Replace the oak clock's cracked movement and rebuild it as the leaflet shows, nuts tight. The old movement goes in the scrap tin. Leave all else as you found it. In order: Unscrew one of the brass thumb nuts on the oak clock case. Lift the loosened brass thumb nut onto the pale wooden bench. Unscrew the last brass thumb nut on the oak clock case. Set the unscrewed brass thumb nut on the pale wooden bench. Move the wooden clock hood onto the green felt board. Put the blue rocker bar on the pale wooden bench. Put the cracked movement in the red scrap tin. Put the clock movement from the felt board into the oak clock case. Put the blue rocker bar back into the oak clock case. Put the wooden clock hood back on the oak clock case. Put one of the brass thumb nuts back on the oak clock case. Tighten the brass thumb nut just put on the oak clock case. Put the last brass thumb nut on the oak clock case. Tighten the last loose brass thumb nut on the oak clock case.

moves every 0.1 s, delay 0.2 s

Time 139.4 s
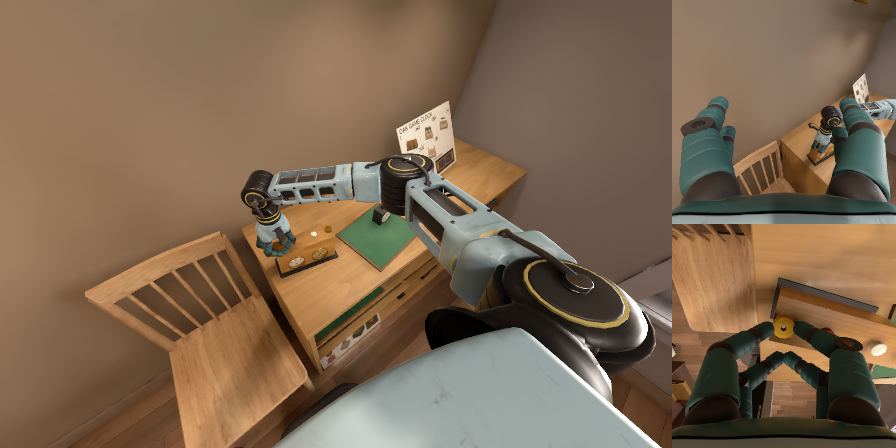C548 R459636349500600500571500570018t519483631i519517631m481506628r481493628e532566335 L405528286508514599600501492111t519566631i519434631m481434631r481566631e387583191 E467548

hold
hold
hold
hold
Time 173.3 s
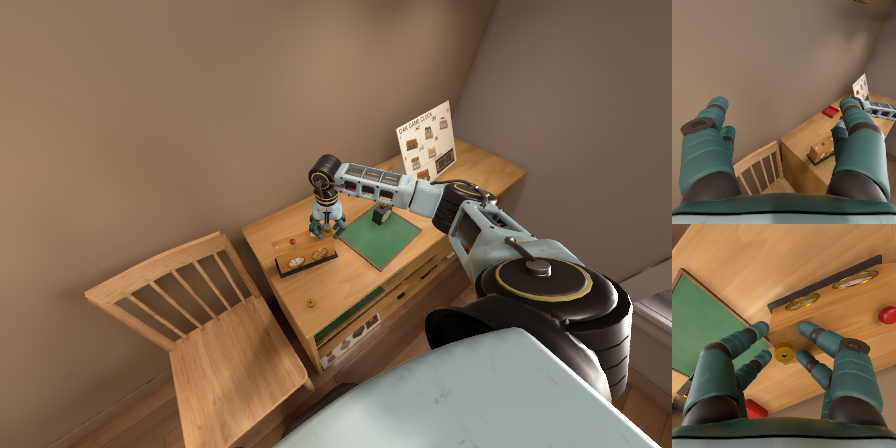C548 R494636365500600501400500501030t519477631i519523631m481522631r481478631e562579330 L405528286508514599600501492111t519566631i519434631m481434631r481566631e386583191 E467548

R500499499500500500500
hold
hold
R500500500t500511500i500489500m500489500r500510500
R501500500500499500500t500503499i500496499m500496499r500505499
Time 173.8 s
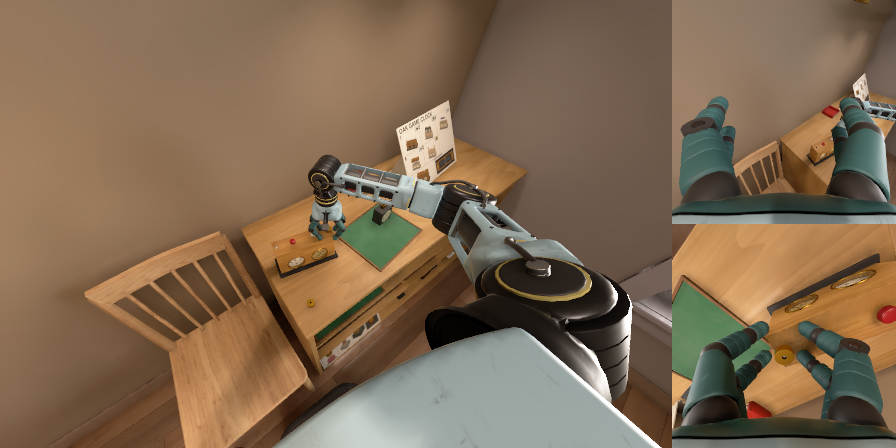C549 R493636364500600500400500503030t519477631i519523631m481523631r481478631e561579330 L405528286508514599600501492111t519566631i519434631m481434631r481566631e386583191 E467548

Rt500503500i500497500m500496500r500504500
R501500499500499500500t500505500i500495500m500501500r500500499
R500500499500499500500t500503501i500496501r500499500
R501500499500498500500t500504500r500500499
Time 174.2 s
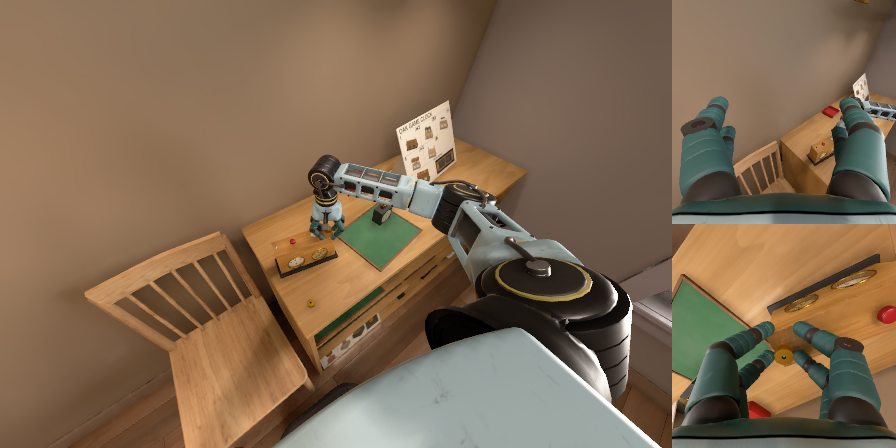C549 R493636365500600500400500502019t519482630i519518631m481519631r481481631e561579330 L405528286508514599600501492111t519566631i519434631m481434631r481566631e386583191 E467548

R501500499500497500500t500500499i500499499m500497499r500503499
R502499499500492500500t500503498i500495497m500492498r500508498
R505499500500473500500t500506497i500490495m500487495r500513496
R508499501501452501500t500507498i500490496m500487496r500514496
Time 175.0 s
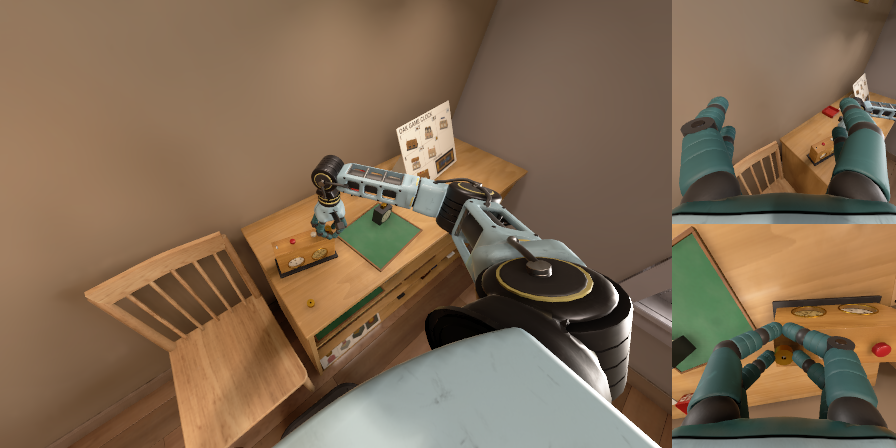C549 R496636365500600500411500455000t519492628i519506627m481517631r481483631e564578330 L405528286508514599600501492111t519566631i519434631m481434631r481566631e386583191 E467548

R505499510501428500500
R502499511501428500500t500497501i500504501m500494498r500506498
R500499511501428500500t500503498i500496498m500489496r500511496
R497499510501428500500t500505497i500493496m500487495r500513495
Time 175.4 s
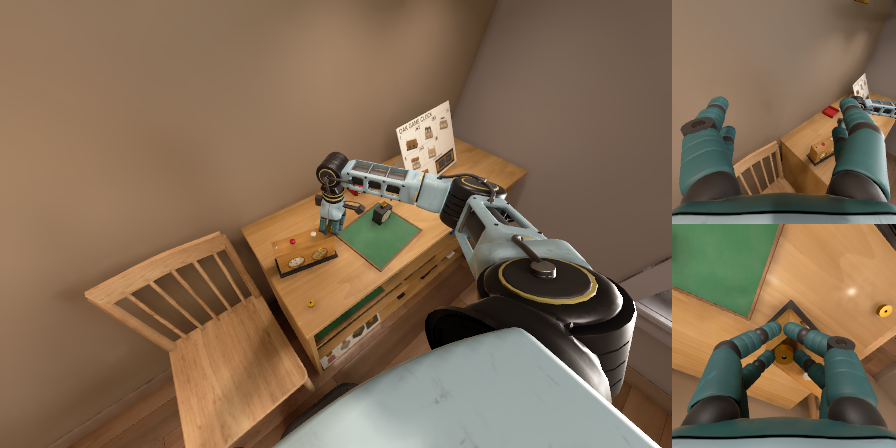C549 R498636368500600499476499403004t519489630i519509629m481518631r481482631e564575331 L405528286508514599600501492111t519566631i519434631m481434631r481566631e386583191 E467548

R495499509501428500500i500494497
R493499508501428500500t500502499
R491499506501428500500t500501500
R490499504501428500500t500496502i500506503m500496499r500503499
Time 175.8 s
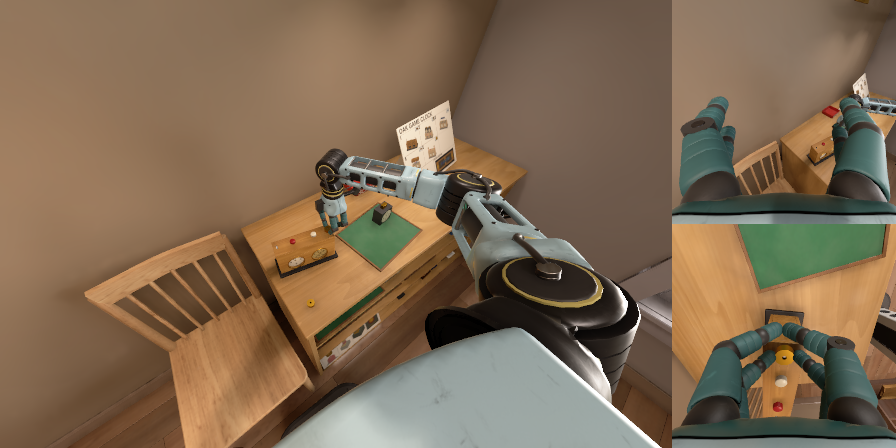C549 R497636372500600499558499419000t519491628i519506627m481518631r481483631e562574332 L405528286508514599600501492111t519566631i519434631m481434631r481566631e386583191 E467548

R489499502501428501500
R489499499500428501500t500499501i500502501m500491497r500508498
R490499497500428500500t500504499i500495498m500487495r500513496
R490499494500428500500
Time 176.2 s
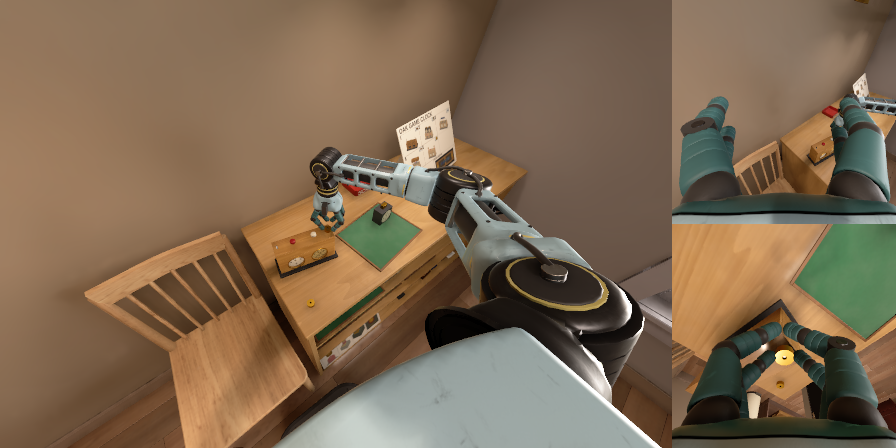C549 R494636374500600500600500491003t519489629i519508629m481518631r481482631e558573333 L405528286508514599600501492111t519566631i519434631m481434631r481566631e386583191 E467548

R492499493501429500500m500487495
R494499491500433501500t500501499
R497499493500452501500
R499499496t500495501i500506502m500496499r500504499
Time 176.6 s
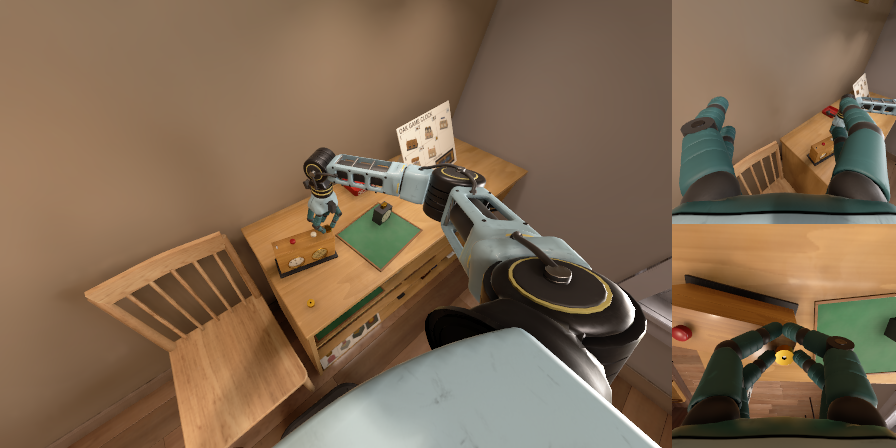C549 R490636372501600500572500570000t519492629i519506628m481517631r481483631e555572334 L405528286508514599600501492111t519566631i519434631m481434631r481566631e386583191 E467548

R500499499500492500500
Rt500498501i500504501m500494498r500506498
Rt500503499i500496498m500489496r500511495
Rt500505498i500493497m500487495r500513495
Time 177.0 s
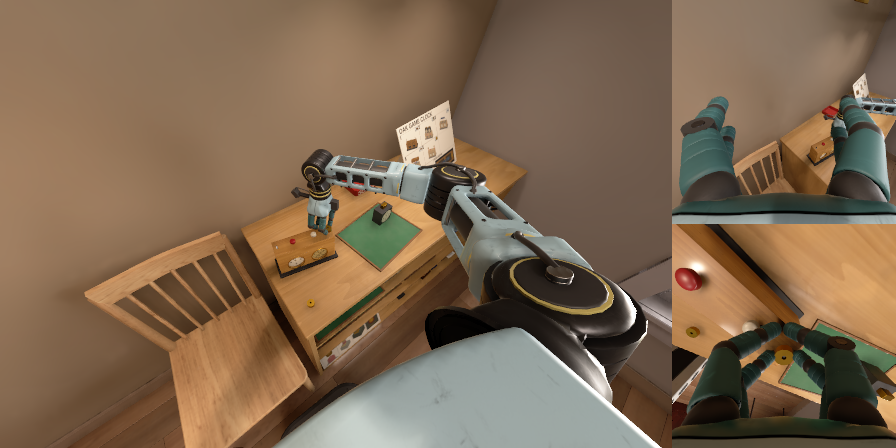C549 R489636371500600500537500593004t519489629i519509629m481518631r481482631e555571334 L405528286508514599600501492111t519566631i519434631m481434631r481566631e386583191 E467548

hold
Ri500497499
Rt500501500
Rt500498502i500503502m500493498r500508498
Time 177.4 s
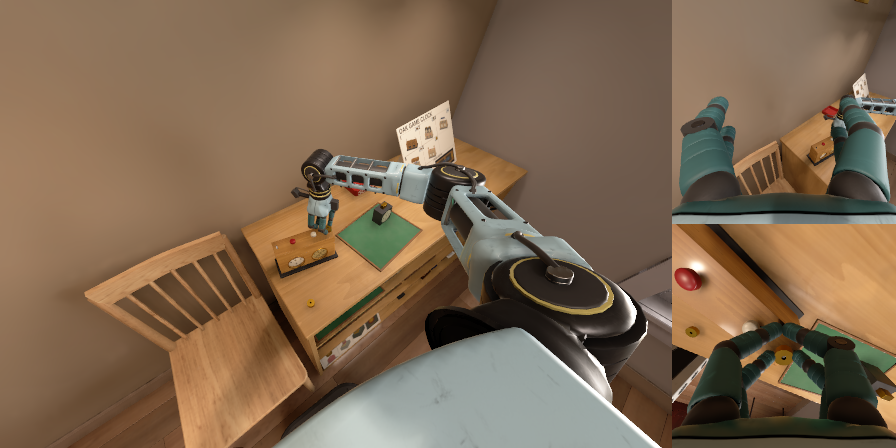C549 R489636371500600500537500593000t519491628i519506627m481517631r481482631e555571334 L405528286508514599600501492111t519566631i519434631m481434631r481566631e386583191 E467548

Rt500496502i500506503m500497499r500504499
Rt500498501i500504501m500494498r500507498
R501499500500501500500t500496501i500505502m500497499r500504499
R501499501500506500500t500492501i500509502m500502500r500499500
R503498503500526500500t500489501i500513502m500505500r500496500
R505499506500547500500t500491501m500506500r500496500
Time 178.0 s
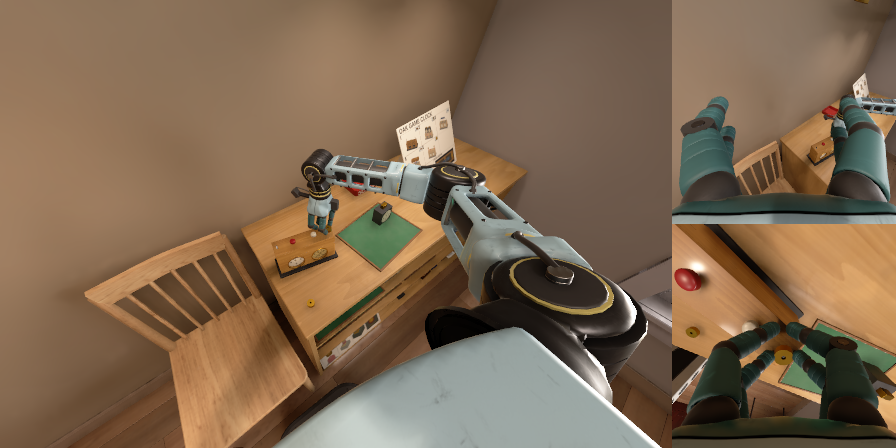C549 R489636371500600500538500593007t519488630i519511629m481517631r481481631e555571334 L405528286508514599600501492111t519566631i519434631m481434631r481566631e386583191 E467548

R508499507500563500500r500496499
R510500506500568500500r500498500
R511500504500570500500t500499500m500501500
R512500501500570500500
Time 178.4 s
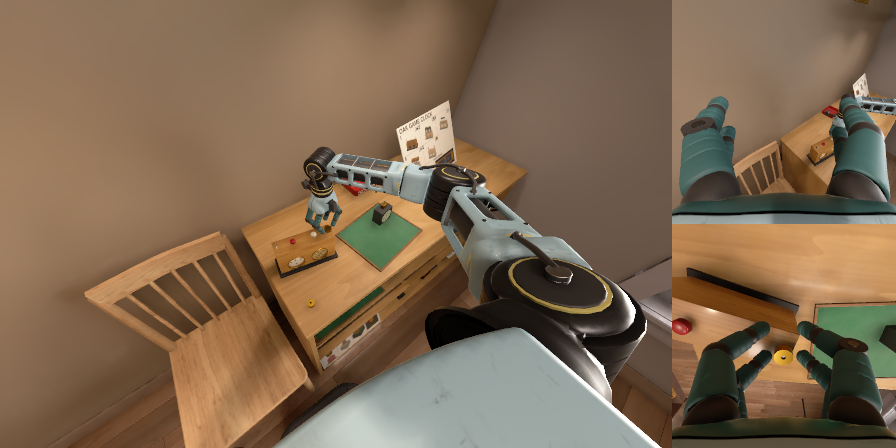C549 R491636373500600500581500559028t519478631i519522631m481523631r481477631e555572334 L405528286508514599600501492111t519566631i519434631m481434631r481566631e386583191 E467548

R512499499500570500500
R511499497500570499500
R511499495500570500500e509501498
R510500493500570500500e509500498
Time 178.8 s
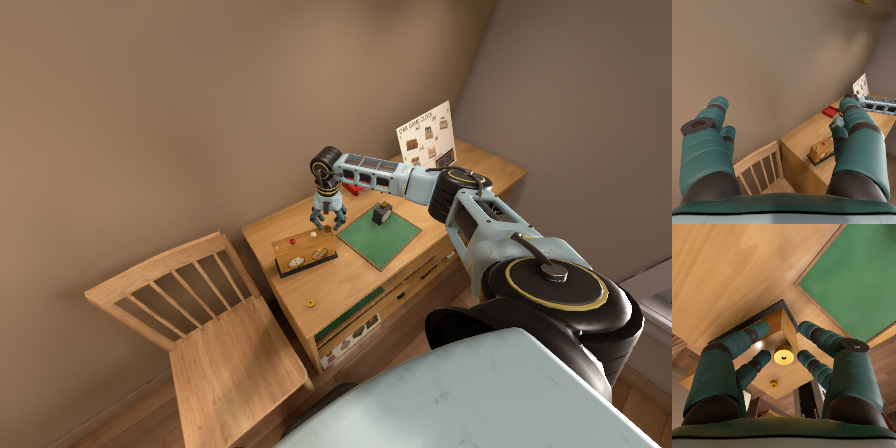C549 R495636374500600500598500480030t519477631i519523631m481523631r481477631e558573333 L405528286508514599600501492111t519566631i519434631m481434631r481566631e386583191 E467548

R508500491500570500500
R506500490499570500500
R504500488499570500500
R503500488499570500500
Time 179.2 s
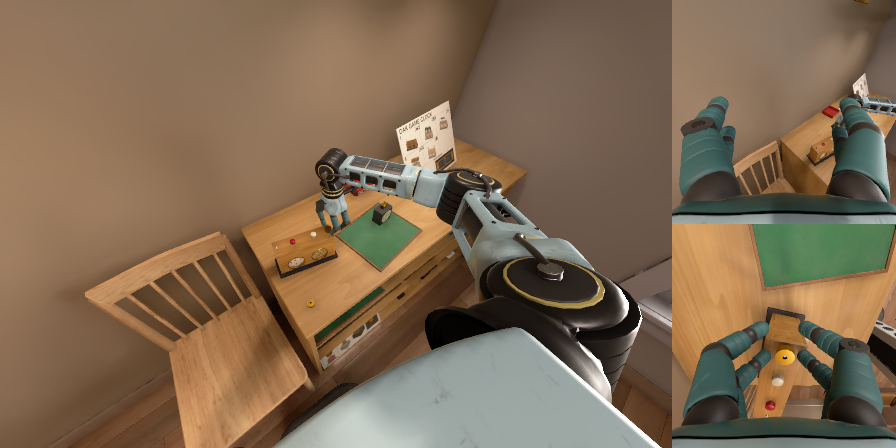C549 R497636372500600500550500413030t519477631i519523631m481523631r481477631e562573332 L405528286508514599600501492111t519566631i519434631m481434631r481566631e386584191 E467548

R500499488499570500500
R497499488499570500500
R495499489499570500500
R493500490500570500500
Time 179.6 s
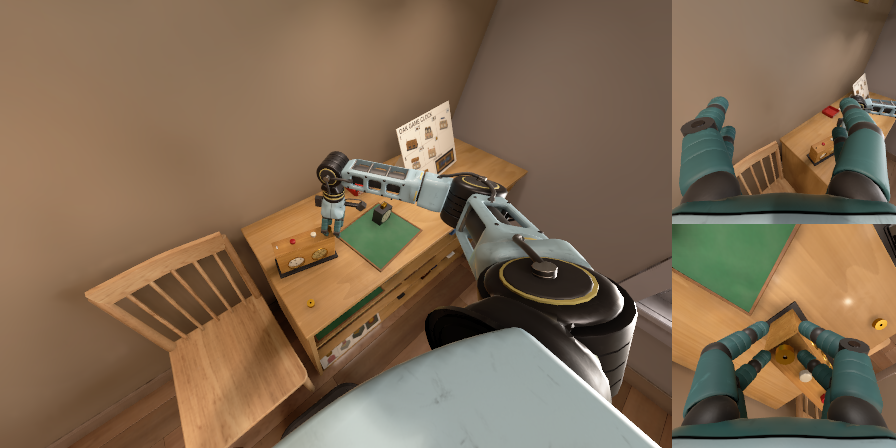C549 R498636368500600500469500405030t519477631i519523631m481523631r481477631e564575331 L405528286508514599600501492111t519566631i519434631m481434631r481566631e386584191 E467548

R492500492500570500500
R491500495500566500500
R494499497499547500500
hold
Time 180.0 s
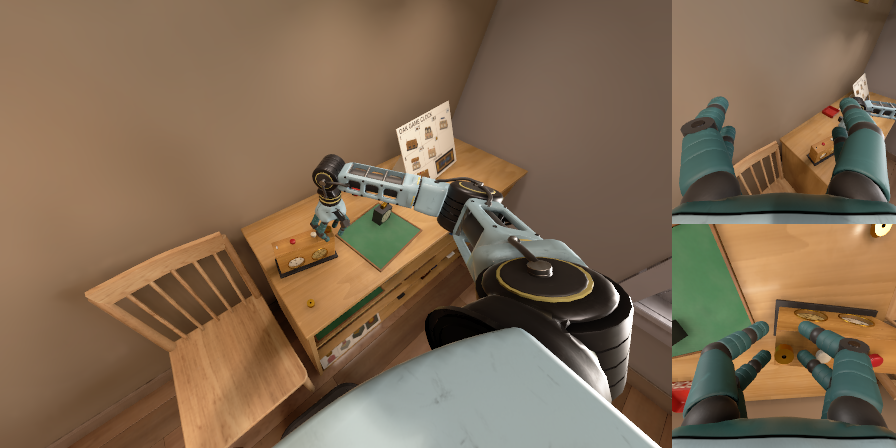C549 R495636365500600500409500459030t519477631i519523631m481523631r481477631e564578330 L405528286508514599600501492111t519566631i519434631m481434631r481566631e386584191 E467548

R500499499500508501500
hold
hold
R501501499t500506500i500494500m500495500r500506500
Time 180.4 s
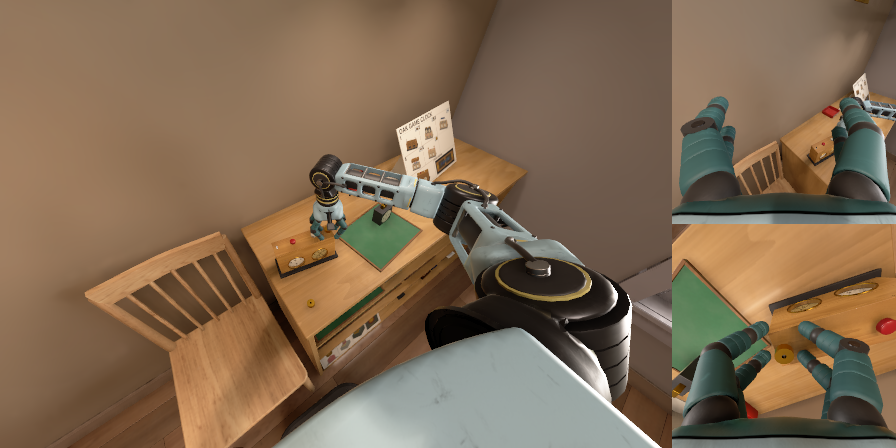C549 R494636365500600500401500489030t519477631i519523631m481523631r481477631e562579330 L405528286508514599600501492111t519566631i519434631m481434631r481566631e387584191 E467548

R501501499500499500500t500503500i500498500m500498500r500502500
Rt500505499i500493498m500493499r500508498
R501500500500499500500t500505500i500495500m500496500r500505500
R501500500500498500500m500496500r500505500
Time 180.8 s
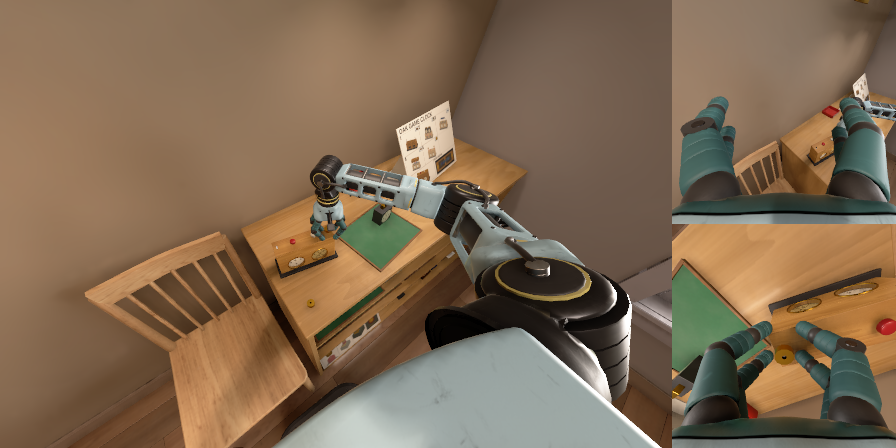C549 R494636365499600500401499489023t519481631i519520631m481521631r481480631e562579330 L405528286508514599600501492111t519566631i519434631m481434631r481566631e386584191 E467548

Rt500504501i500497501m500501501r500499501
R501500499500497500500t500504500i500496500
R502500499500493500500t500502499i500497499m500495499r500505498
R505500500500474500500t500504498i500493497m500490497r500511497
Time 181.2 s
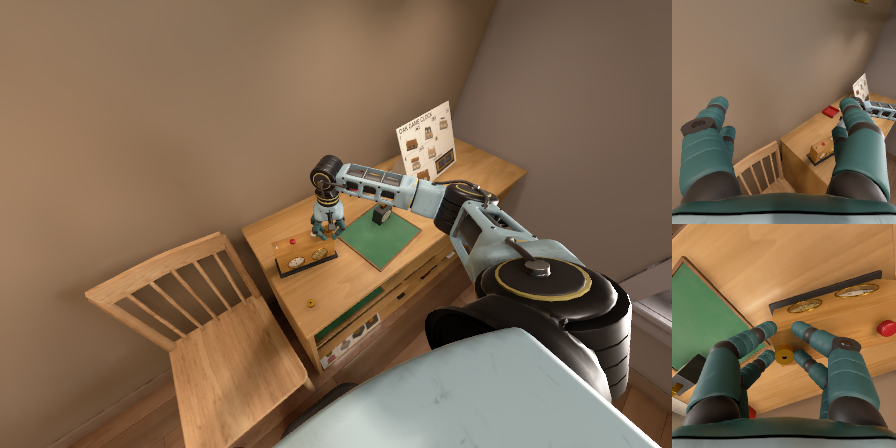C548 R494636365499600500401499487013t519486631i519515631m481519631r481482632e562579330 L405528286508514599600501492111t519566631i519434631m481434631r481566631e386584191 E467548

R508499502501453500500t500506497i500490496m500486495r500515495
R509499504501438500500i500491496r500514495
R509499506500432500500
R507499508500431500500
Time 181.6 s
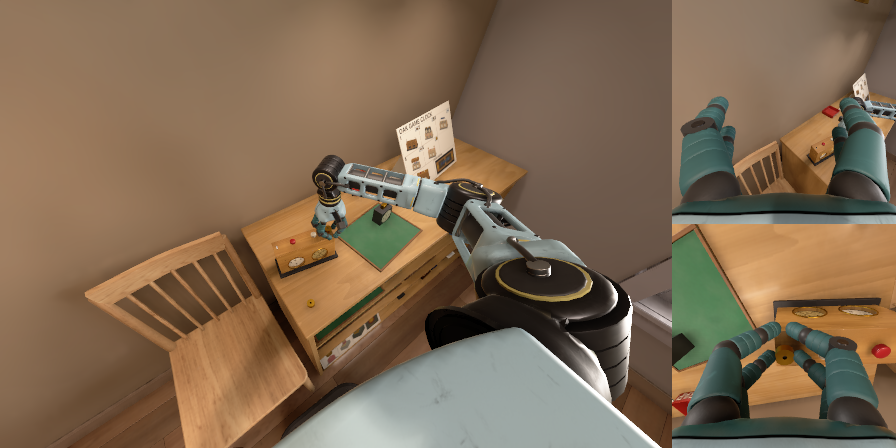C549 R496637365500600500412500453001t519491629i519508628m481518631r481483631e564578330 L405528286508514599600501492111t519566631i519434631m481434631r481566631e387584191 E467548

R506499509501430500500t500498501i500502501m500491497r500509497
R504499510501430500500t500496501i500506502m500496498r500505498
R501499511501430500500
R499499510501430500500t500500499i500501500m500491497r500509497
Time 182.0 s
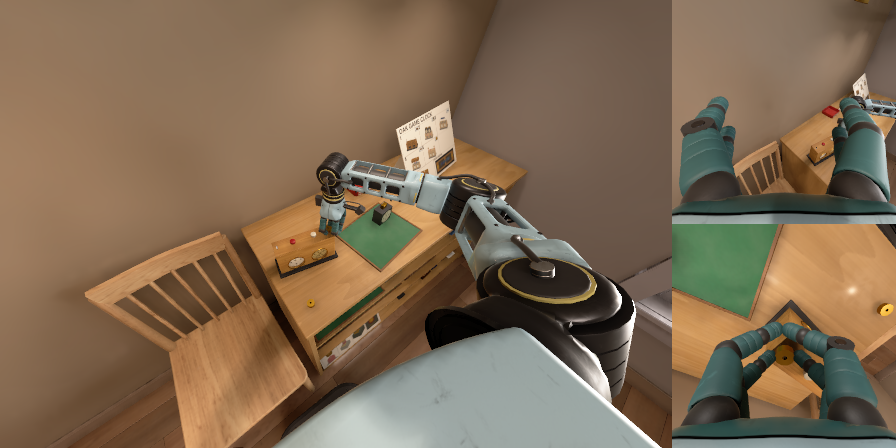C549 R498637368499600499474499403000t519491629i519506628m481518631r481483631e564576331 L405528286508514599600501492111t519566631i519434631m481434631r481566631e386584191 E467548

R497498510501430500500t500504498i500494497m500486495r500513495
R495499508501430500500i500493497r500513495
R493498507501431500500
R492498505501431500500t500501500i500498499
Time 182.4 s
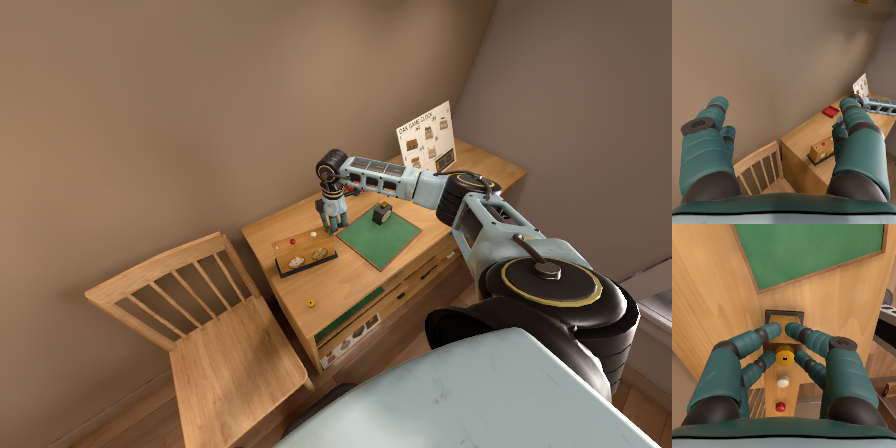C549 R497637372500600499555499416000t519491628i519507628m481518631r481484631e562574332 L405528286508514599600501492111t519566631i519434631m481434631r481566631e387584191 E467548

R491498504501430500500
R490499501500430500500t500496502i500506503m500496499r500505499
R490499499500430500500t500497501i500504502m500494498r500507498
R491498497500430501500t500501500i500499500m500489496r500512496
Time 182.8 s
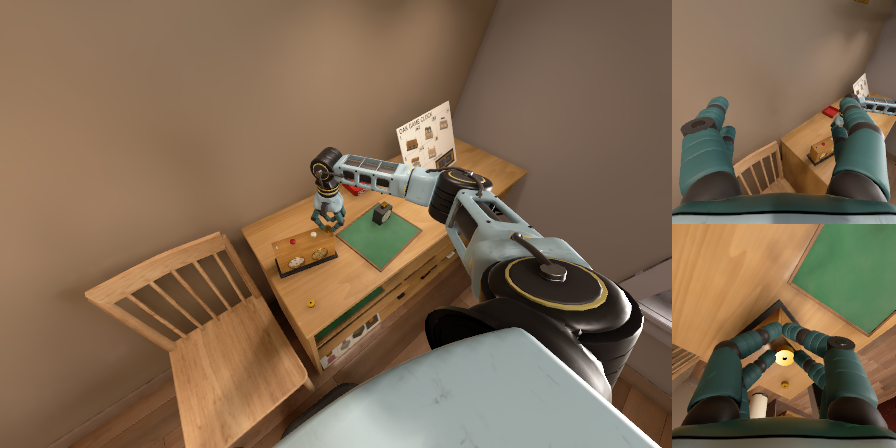C549 R494637374501600500599499485000t519492628i519506627m481518631r481483631e559573333 L405528286508514599600501492111t519566631i519434631m481434631r481566631e387584191 E467548

R491499495500430501500t500504499i500495498m500487496r500514495
R493499493500431501500
R494499492501434500500t500502499m500488496
R497499494501454500500
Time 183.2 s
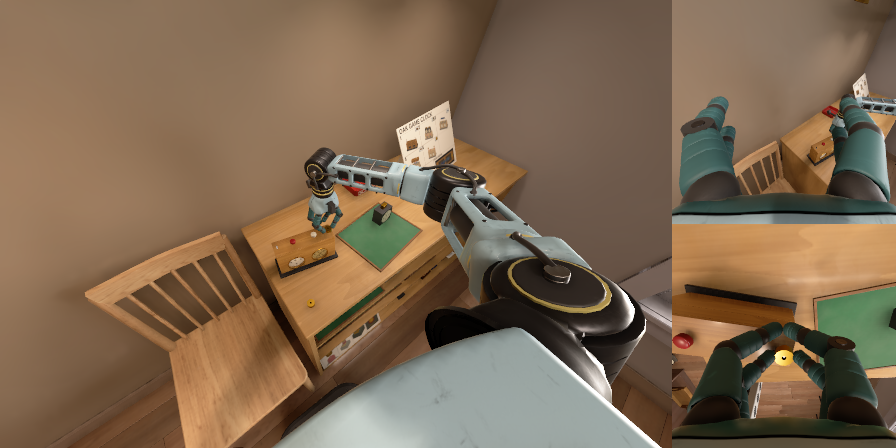C549 R491637373501600500578500563000t519492629i519506628m481517631r481483631e556572334 L405528286508514599600501492111t519566631i519434631m481434631r481566631e387584191 E467548

R499499496500475500500t500495501i500506502m500497499r500506498
hold
Rt500497501i500504501m500495498r500508497
R501499500t500503499i500496498m500489496r500513495
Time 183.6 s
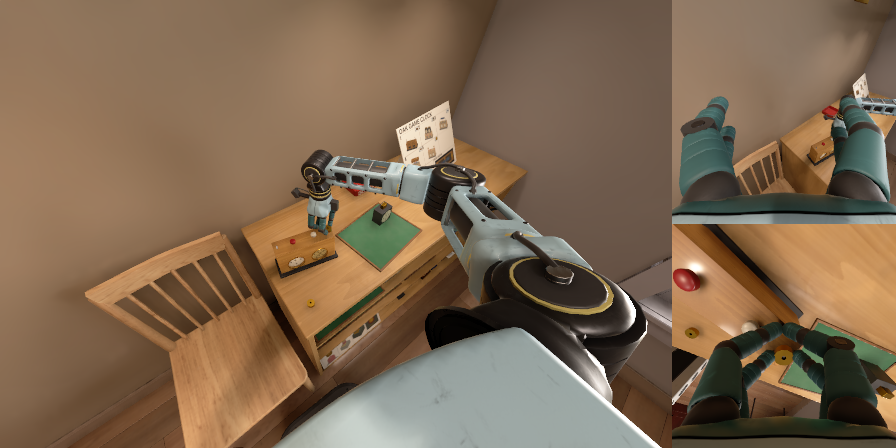C548 R489636371501600500537499593001t519490629i519507628m481518631r481482631e555572334 L405528286508514599600501492111t519566631i519434631m481434631r481566631e387584191 E467548

Rt500505498i500493497m500488495r500515494
hold
Rm500488496r500514495
R501499500500501500500t500501500i500499500m500489496
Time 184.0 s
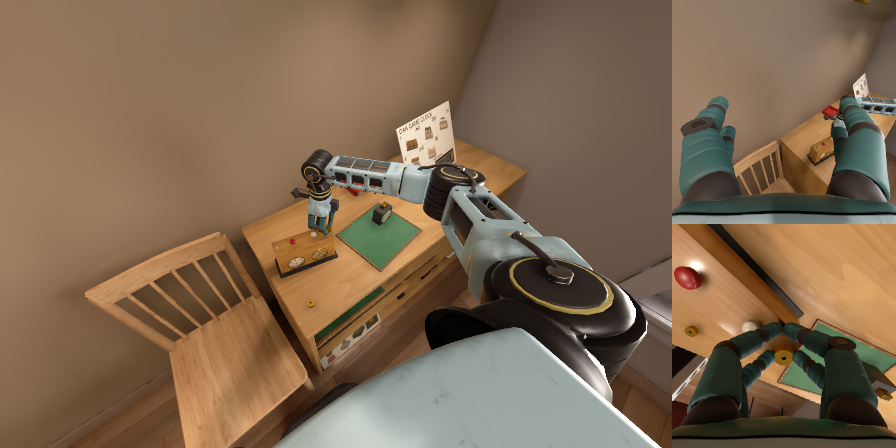C549 R489636371500600500536500593000t519491628i519506627m481517630r481482631e555572334 L405528286508514599600501492111t519566631i519434631m481434631r481566631e387584191 E467548

R501498500500502500500t500497501i500504501m500493498r500509497
R501498501500508500500t500490503i500512503m500501500r500500499
R503498504500528500500t500486503i500517504m500506501r500495500
R505498506500549500500t500488502m500506500r500495500
R508499507500564500500r500496500
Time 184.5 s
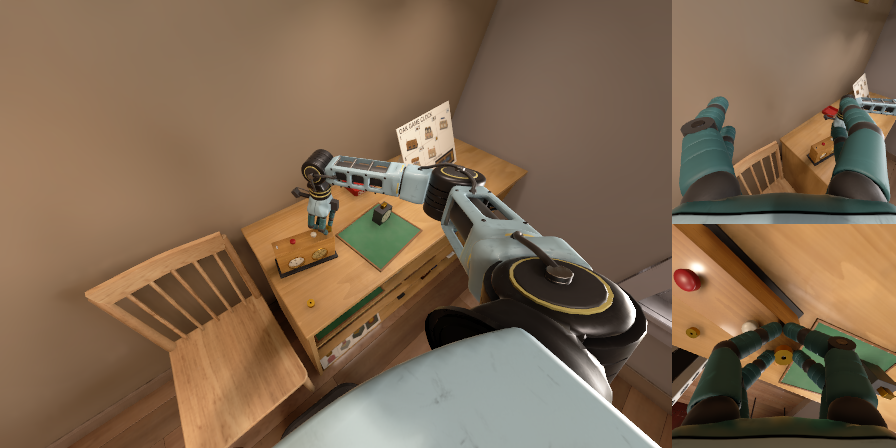C549 R489636371500600500539500592004t519489629i519509628m481517631r481482631e555572334 L405528286508514599600501492111t519566631i519434631m481434631r481566631e387584191 E467548

R510500505500569500500m500503500
R511500504500570500500m500501500r500499500
R512499501500571500500e508500499
R512499499500571500500
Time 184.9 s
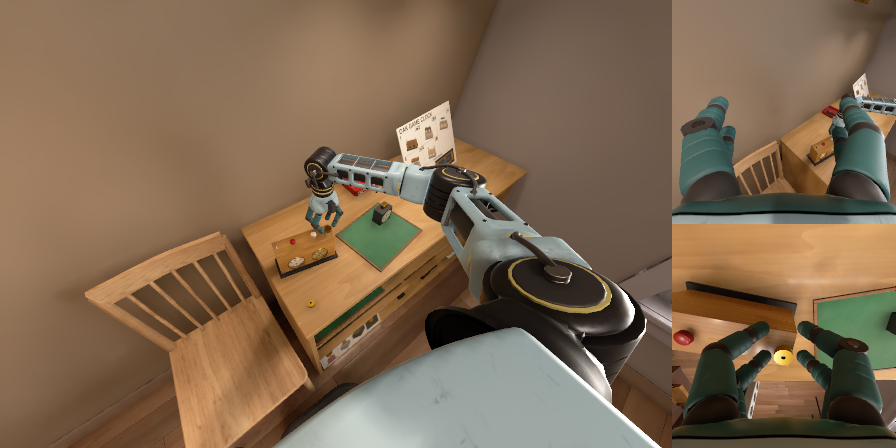C549 R491636374500600500587500548029t519477631i519522631m481523631r481477631e556572334 L405528286508514599600501492111t519566631i519434631m481434631r481566631e387584191 E467548

R512500496500571500500
R511500495500570500500
R509500492500570500500
R508499491500570500500
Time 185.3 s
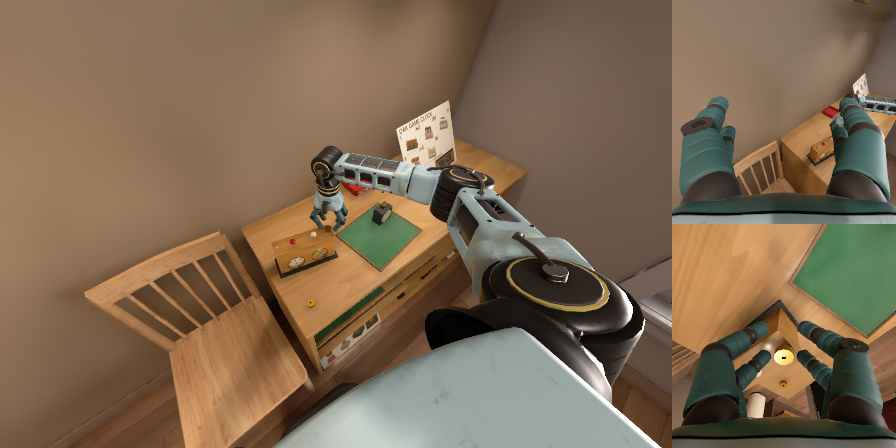C549 R495636374500600500594500466030t519477631i519523631m481523631r481476631e559572333 L405528286508514599600501492111t519566631i519434631m481434631r481566631e386583191 E467548

R506500489499570500500
R504499488499571500500
R502500488499571500500
R499499488499571500500
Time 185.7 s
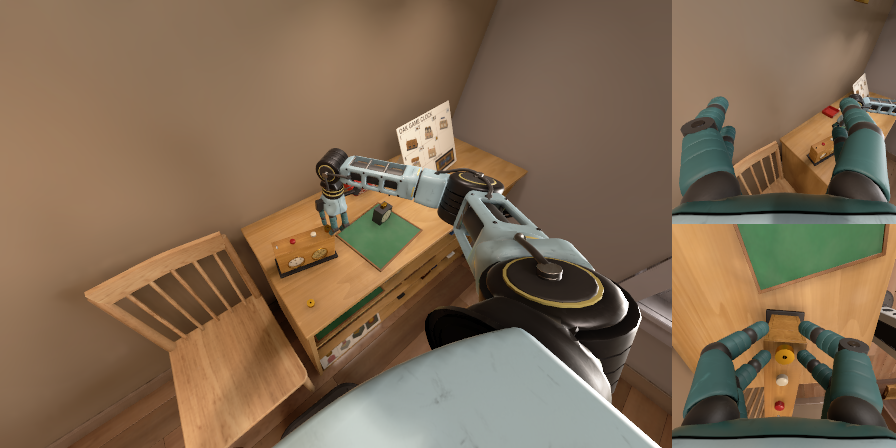C549 R498636371500600500538501407030t519477631i519523631m481523631r481476631e563574332 L405528286508514599600501492111t519566631i519434631m481434631r481566631e386583191 E467548

R497500489499570500500
R495499490500570500500
R493500490500570500500
R491499492500571500500
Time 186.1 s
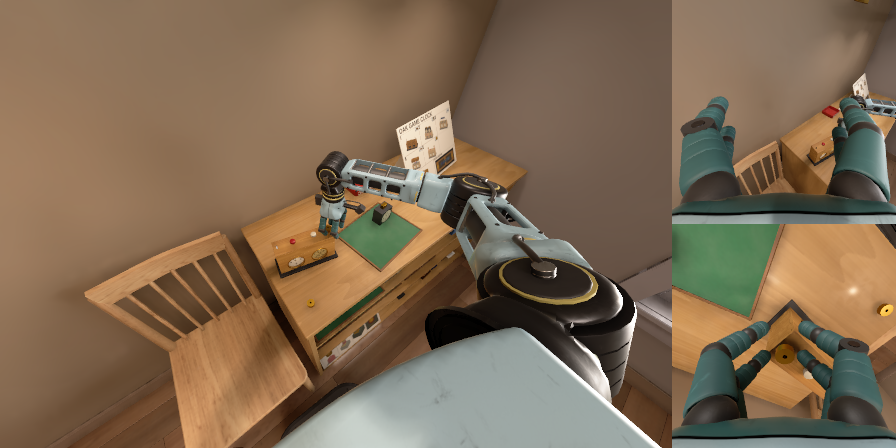C549 R498636367500600500455500411030t519477631i519523631m481523631r481476631e565576331 L405528286508514599600501492111t519566631i519434631m481434631r481566631e386583191 E467548

R491500495499566500500
R493499497499545500500e493502501
hold
R500499499500507500500
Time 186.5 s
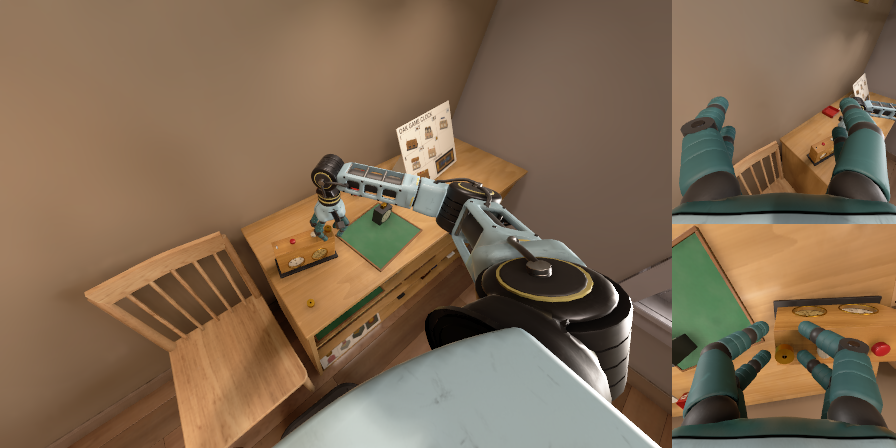C549 R495636365500600500404500473030t519477631i519523631m481523631r481476631e563578330 L405528286508514599600501492111t519566631i519434631m481434631r481566631e386583191 E467548

hold
hold
hold
R501501500500499501500t500507500i500492500m500493500r500508500
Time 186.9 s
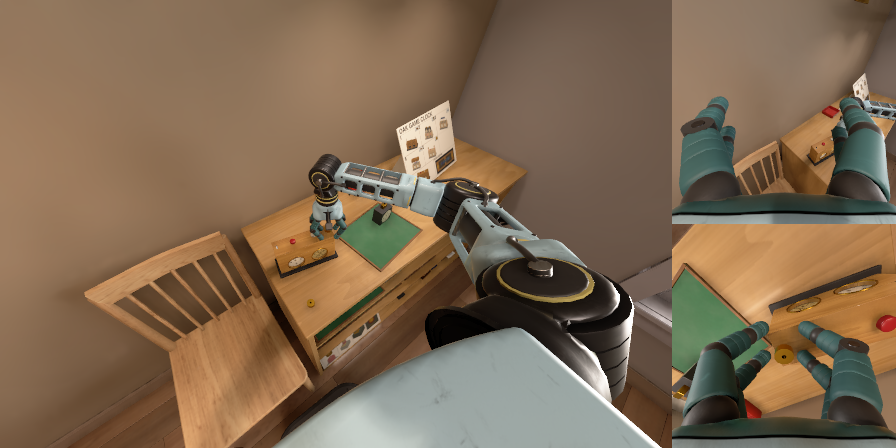C549 R494636365501600500400500493030t519477631i519523631m481523631r481476631e562578331 L405528286508514599600501492111t519566631i519434631m481434631r481566631e386583191 E467548

Rt500502499i500497499m500498499r500503499
R501501499500499500500t500505499i500492498m500493499r500508498
R501500499501499500500t500505500i500495500m500496500r500505500
R501500499501498500500t500503501
R501500499500498500500t500503501i500497501m500502501r500498501
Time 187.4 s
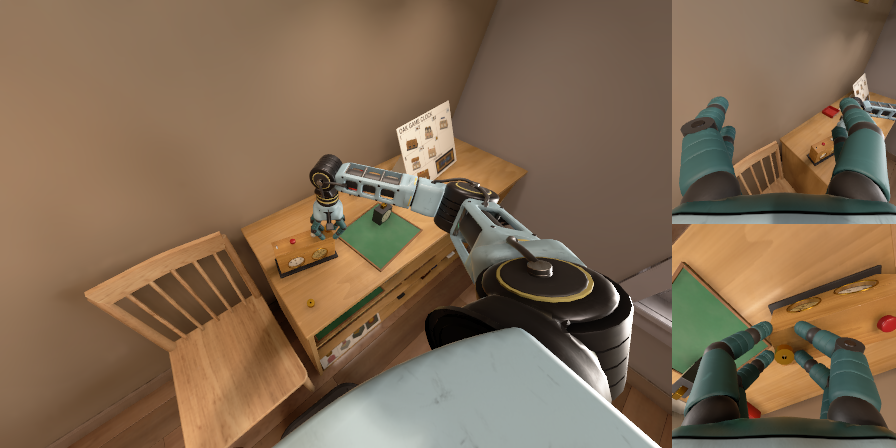C549 R494636365500600500400500492021t519481630i519518631m481520630r481481631e562578330 L405528286508514599600501492111t519566631i519434631m481434631r481566631e386583191 E467548

R501500499500497500500t499500500i500501500m500499500r500501500
R502500500500493500500t500503499i500496498m500494498r500507498
R505499501500474500500t500506497i500491496m500488496r500512495
R508499502500453500500t500508497i500488495m500486495r500515494
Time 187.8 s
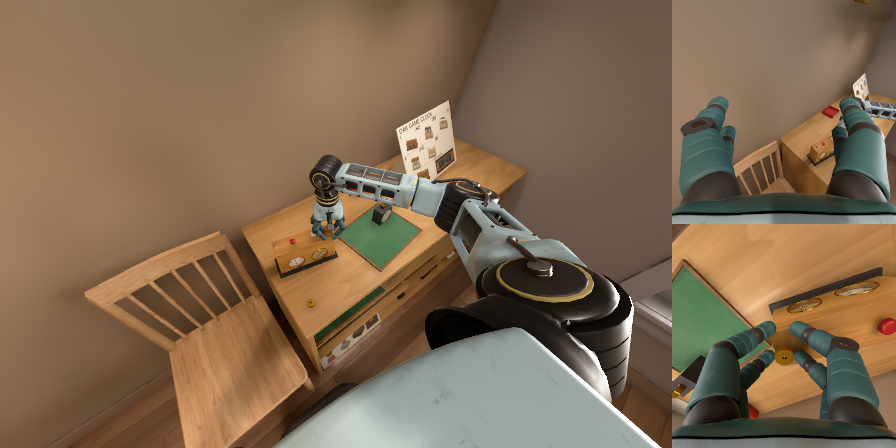C548 R494636365500600500401500489013t519485631i519514631m481520631r481481632e562578331 L405528286508514599600501492111t519566631i519434631m481434631r481566631e386583191 E467548

R510499504500437500500
R509499506500431500500t500503499i500495498r500513495
R508499508501430500500
R506499509501430500500t500495502i500506503m500495499r500504499
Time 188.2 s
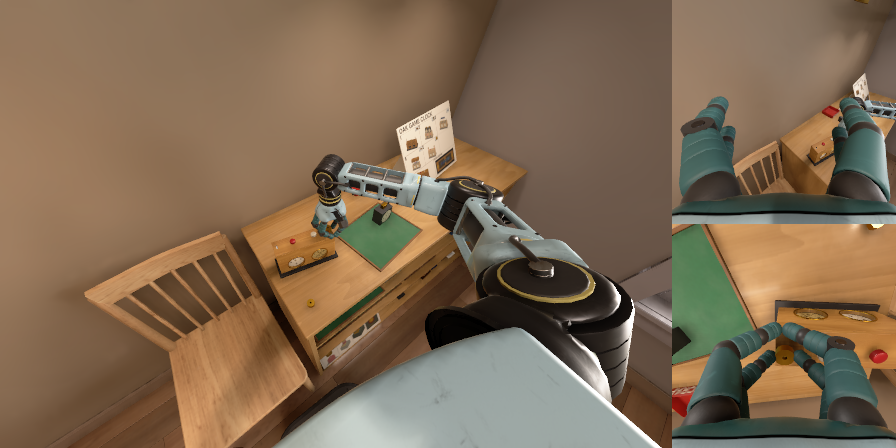C549 R496636365500600500415500447000t518491628i519505627m481518631r481484631e564577330 L405528286508514599600501492111t519566631i519434631m481434631r481566631e386583191 E467548

R504499510501430500500
R502499510501430500500t500497501i500504502m500493498r500506498
R500499510501430500500t500503499i500496499m500488496r500512496
R497499510500430500500t500505498i500493497m500486495r500513495
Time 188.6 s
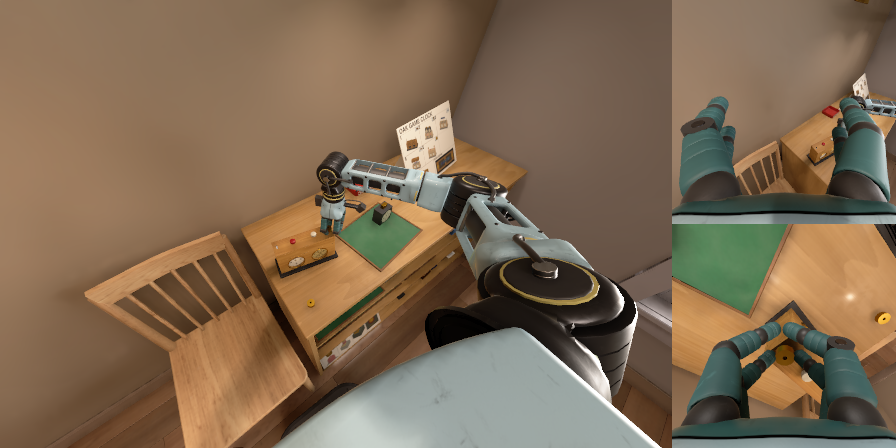C549 R498636369500600500483500401004t518488630i519508629m481519631r481483631e565575331 L405528286508514599600501492111t519566631i519434631m481434631r481566631e386583191 E467548

R495499509501430500500
R494499508501429500500r500513495
R492499506501429500500i500498499
R491499504501430500500t500498501i500502501m500491497r500509497
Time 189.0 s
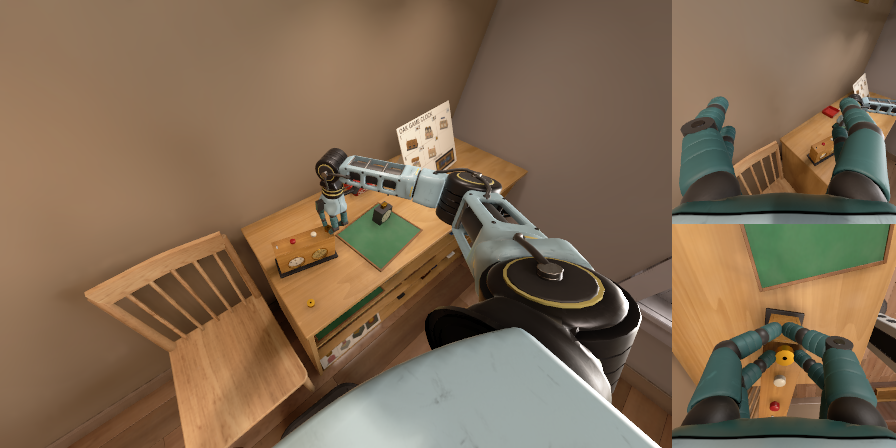C549 R497636372500600499562499421000t518491629i519505628m481518631r481483631e562573332 L405528286508514599600501492111t519566631i519434631m481434631r481566631e386583191 E467548

R490498502501430500500t500496501i500506502m500496498r500505498
R490499499500430501500i500506502
R491499497500430501500t500500499i500501500m500491497r500510497
R491499495500430501500t500504498i500494497m500487495r500514494
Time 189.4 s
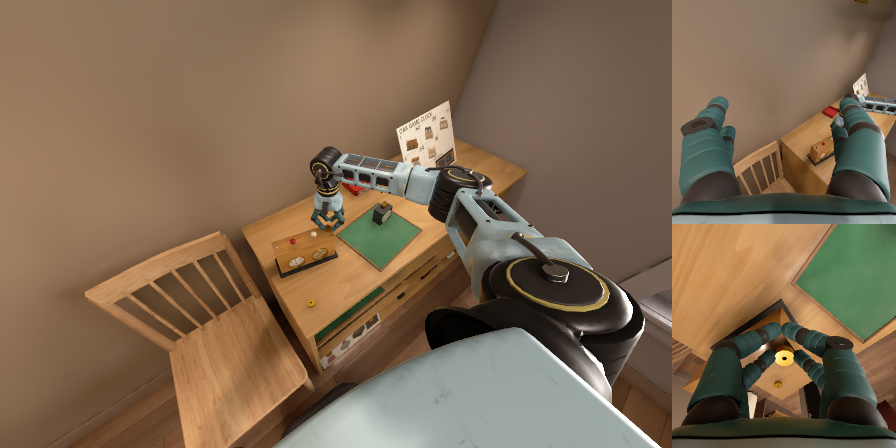C548 R494636374501600500600499494001t518490629i519506628m481518631r481483631e558572334 L405528286508514599600501492111t519566631i519434631m481434631r481566631e387583191 E467548

R492499493501429500500r500514495
R494499491501433500500m500488496
R497499493500453500500t500501500i500498499
R499499496500476500500
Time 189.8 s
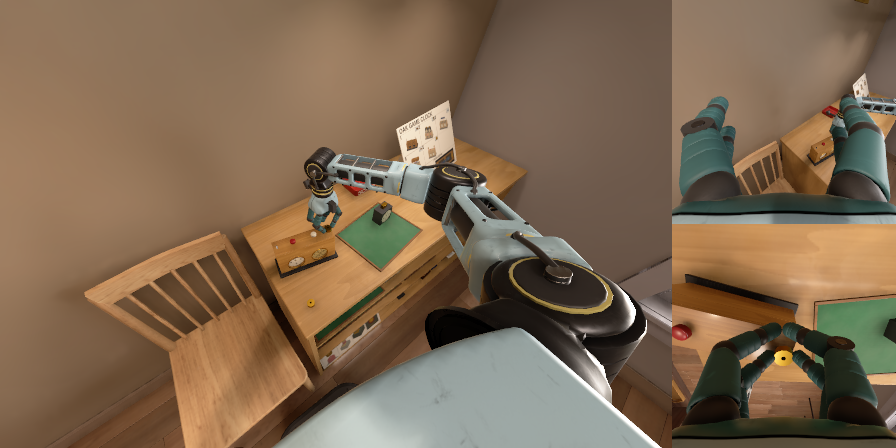C549 R490636373500600500571500570000t518491628i519505627m481517630r481482631e555572334 L405528286508514599600501492111t519566631i519434631m481434631r481566631e386583191 E467548

R501499499r500514495
R501499500500498500500
hold
hold
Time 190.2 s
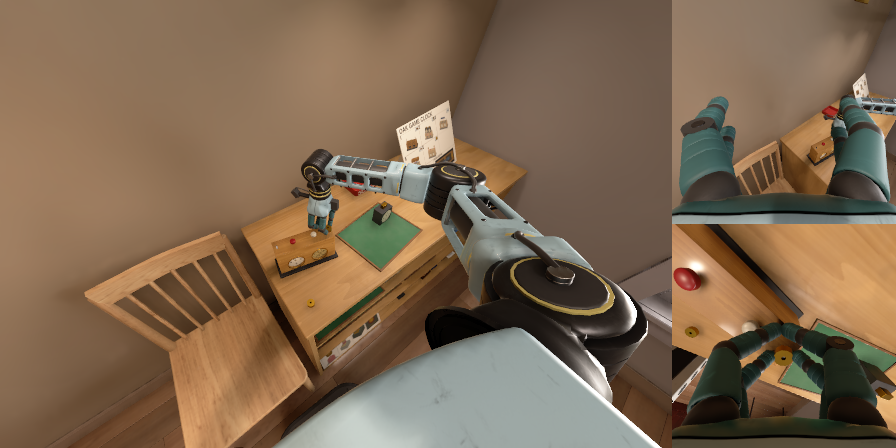C549 R489636371501600500537500593000t518491628i519505627m481517631r481482631e555571334 L405528286508514599600501492111t519566631i519434631m481434631r481566631e386583191 E467548

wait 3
R501498500500502500500
R502498501500507500500t500499501i500502501m500491497r500511496
R503498503500527500500t500492502i500510503m500499499r500503498
R506498506500548500500t500487503i500517504m500505501r500496500
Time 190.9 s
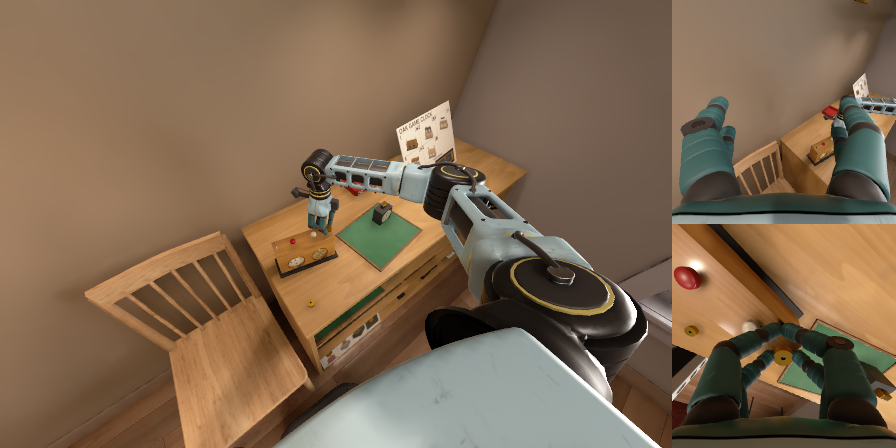C548 R489636371501600500536500593000t518491628i519505627m481516631r481482631e555571334 L405528286508514599600501492111t519566631i519434631m481434631r481566631e386583191 E467548

R508498507500563500500t500488502i500516503m500507500r500495500
R510499506500569500500m500507501
R511500504500570500500m500504500r500497500
R512500502500570500500r500499500
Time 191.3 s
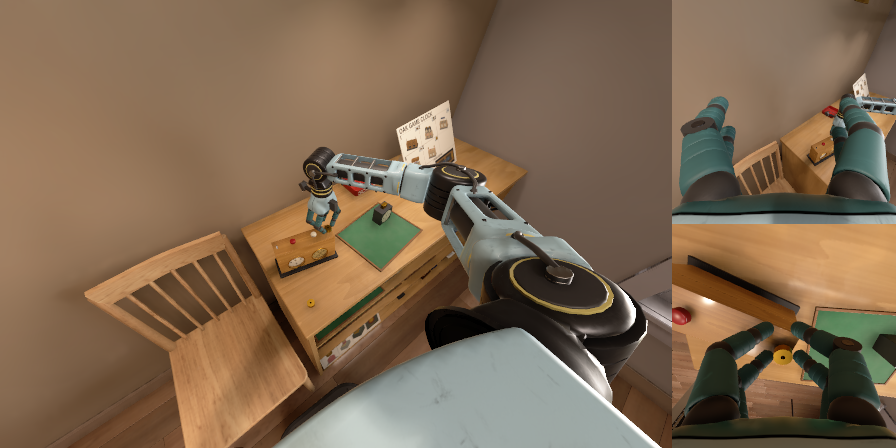C549 R491636373500600500574500567021t518480631i519517630m481520631r481479631e556572334 L405528286508514599600501492111t519566631i519434631m481434631r481566631e386583191 E467548

R512500499500570500500
R511500497500570500500
R511500494500571500500
R510499492500571500500
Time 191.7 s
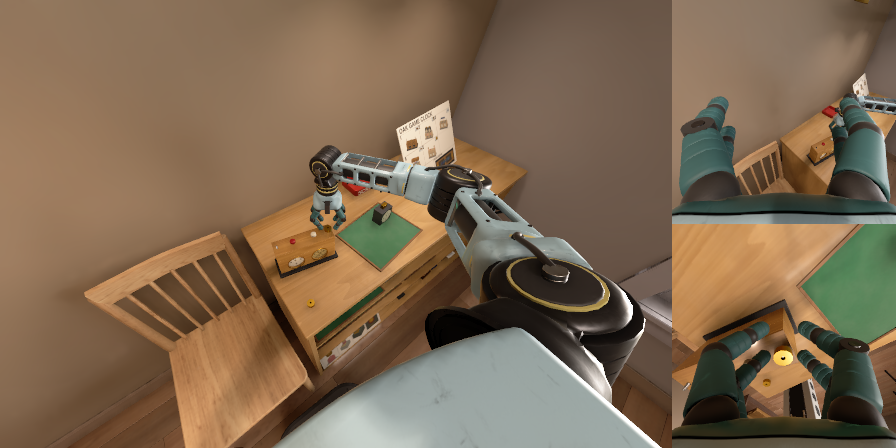C549 R494636374500600499599500490029t518477631i519522631m481523631r481476631e558573333 L405528286508514599600501492111t519566631i519434631m481434631r481566631e386583191 E467548

R509499491499570500500e509500498
R506499490499570500500
R504500489499570500500
R502500488499571500500
